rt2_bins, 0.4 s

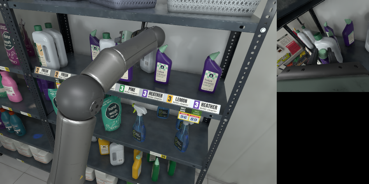R 570 46 1010, 49 82 -29, 75 -57 -35, 29. Base. Camera -143 -283 1240, 80 26 -54, 33 -94 3

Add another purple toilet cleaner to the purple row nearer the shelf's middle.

0 158 61 112 128 128 129 252 128 128 128
